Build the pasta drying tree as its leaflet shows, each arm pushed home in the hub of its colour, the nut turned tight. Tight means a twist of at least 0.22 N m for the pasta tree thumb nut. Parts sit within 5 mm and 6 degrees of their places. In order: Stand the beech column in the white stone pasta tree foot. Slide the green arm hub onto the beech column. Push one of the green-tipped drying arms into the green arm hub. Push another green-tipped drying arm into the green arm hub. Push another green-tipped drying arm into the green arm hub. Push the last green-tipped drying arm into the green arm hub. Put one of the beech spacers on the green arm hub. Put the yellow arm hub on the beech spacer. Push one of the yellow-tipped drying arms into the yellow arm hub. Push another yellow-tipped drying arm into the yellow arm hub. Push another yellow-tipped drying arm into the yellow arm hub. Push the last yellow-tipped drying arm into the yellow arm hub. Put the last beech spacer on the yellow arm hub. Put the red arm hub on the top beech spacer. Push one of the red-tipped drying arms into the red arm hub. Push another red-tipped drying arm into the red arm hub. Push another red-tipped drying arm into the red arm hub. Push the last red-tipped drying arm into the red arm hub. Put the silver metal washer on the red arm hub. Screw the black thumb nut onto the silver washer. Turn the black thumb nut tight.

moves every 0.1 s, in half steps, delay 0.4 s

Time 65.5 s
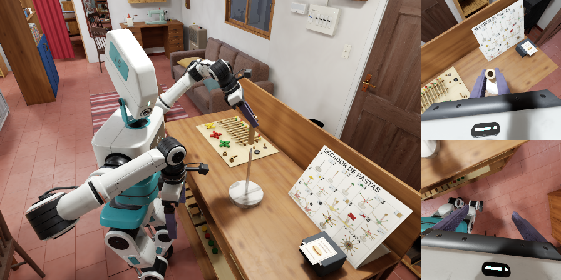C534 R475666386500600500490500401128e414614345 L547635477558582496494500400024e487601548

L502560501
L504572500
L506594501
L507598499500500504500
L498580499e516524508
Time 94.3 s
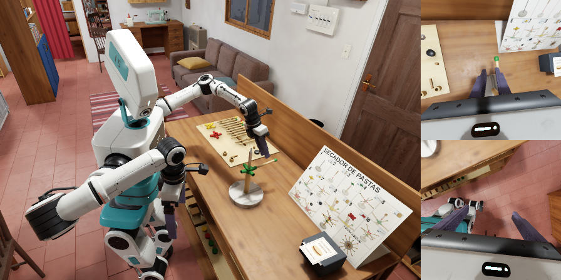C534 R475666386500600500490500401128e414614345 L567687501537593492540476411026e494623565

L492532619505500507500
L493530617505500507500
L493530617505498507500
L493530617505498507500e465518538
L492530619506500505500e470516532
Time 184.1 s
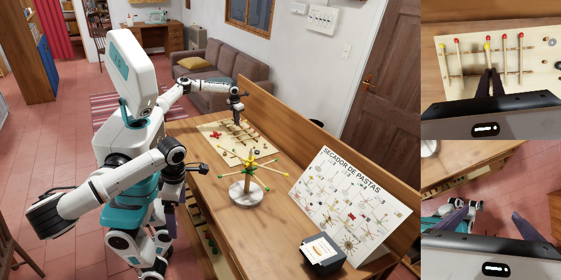C534 R475666386500600500490500401128e414614345 L546714614514599509553500415009e462641603

L522462386497488501500
L522460386497490501500e546466458
L520460385497490501500e547462450
L520460385497488501500
L522458386497488501500
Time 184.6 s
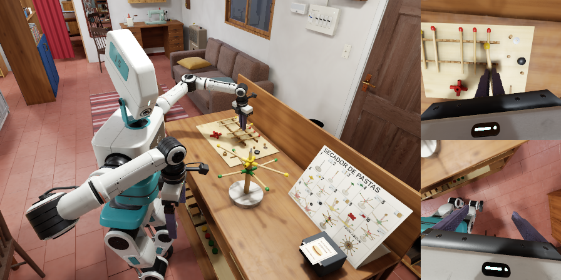C534 R475666386500600500490500401128e414614345 L552703581511599509563500422009e472634596

L521460387499488502500
L522460386499488502500e546470422
L522460386497488501500e542470416
L522460386498490499500e540478411
L522460386498490499500e534482405
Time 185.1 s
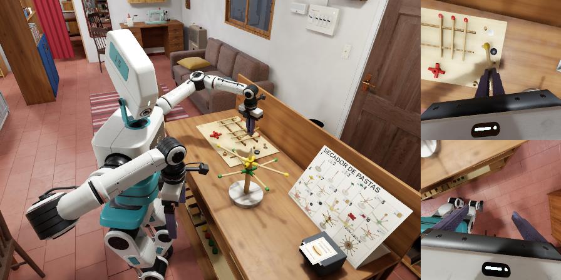C534 R475666386500600500490500401128e414614345 L559690546508599509572501431009e486625579

L521464387497488501500
L515478403497490501500
L508498421500492500500
L504514453
L500520478
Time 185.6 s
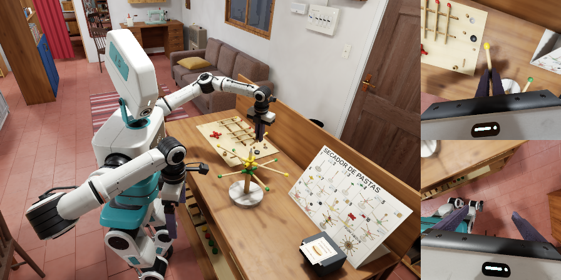C534 R475666386500600500490500401128e414614345 L564680517506599509579500438009e497619552

L497518492
L497512496
hold
L500502500
hold
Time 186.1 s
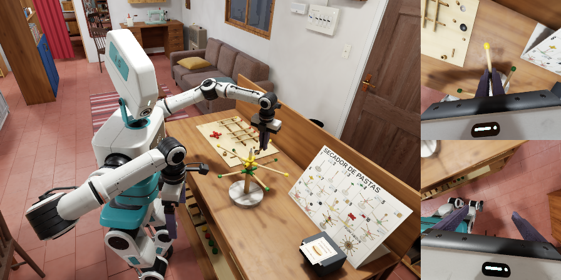C534 R475666386500600500490500401128e414614345 L565683505506599509581500441009e500622543

L500500500
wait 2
L498498495
L496498489498502499500
L496500489
L496500494
L496502494
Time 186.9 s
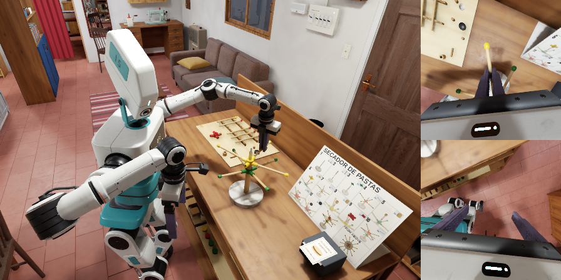C534 R475666386500600500490500401128e414614345 L565684504506599509581500441009e500622543

L496502496
L497504496
L498504499
L500504500503500499500
L500500500506500496500
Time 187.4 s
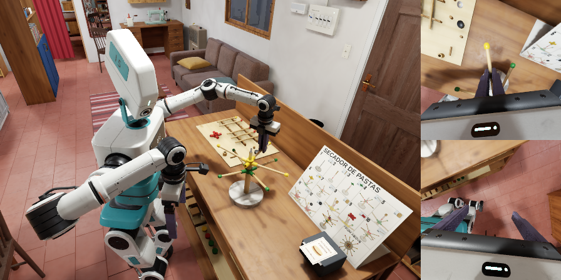C534 R475666386500600500490500401128e414614345 L564684502506599508580500440009e500622543

L499490497512500490500e492478489
L496484496519500485500
L493482492521500484500
L491484487517500488500
L491492487510500494500
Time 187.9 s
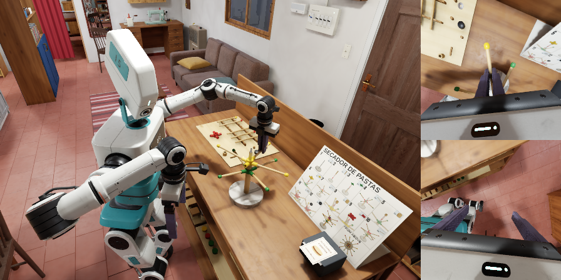C534 R475666386500600500490500401128e414614345 L563683502511598514580499440009e500620542

L490498488
L491502491
L495502493
L498500495
L497500496
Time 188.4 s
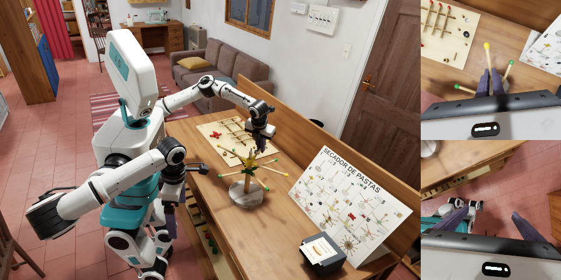C534 R475666386500600500490500401128e414614345 L561681499519595525580500440009e498615537

hold
hold
L499500497
L500500500499500502517
hold
hold
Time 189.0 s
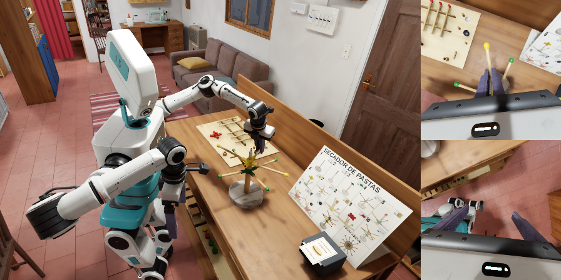C534 R475666386500600500490500401128e414614345 L560681498519595525580500441009e498615537

hold
hold
hold
L500496500
L496474498
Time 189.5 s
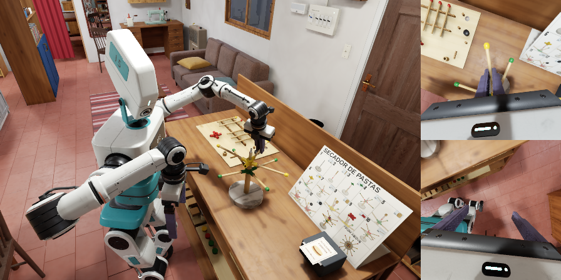C534 R475666386500600500490500401128e414614345 L560681498518595525580500441023e498615537

L493454501
L495464533500504500500
L497486572497506501500e486484569
L500502603496508503500e480492593
L502510617498510504500e477504600
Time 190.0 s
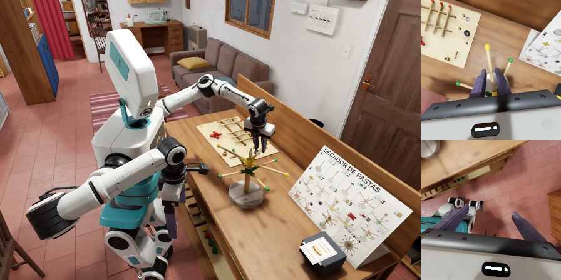C534 R475666386500600500490500401128e414614345 L560675498518595525580500440026e497613537

L502516622499510502500e475514599
L503516620499508502497e469518592
L502514622498508504497e467520584
L502514622498510504500e463522578
L502516622499510502500e461526572
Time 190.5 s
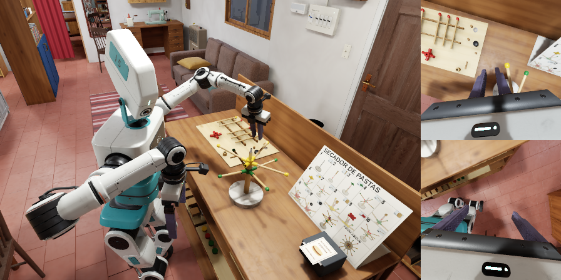C534 R475666386500600500490500401128e414614345 L559676525519596521575499434026e491613561

L498518620499508502500e463528564
L494520618499508502500e461528559
L491522616499510502500e460528554
L485526615499510502500
L479530613499508502500
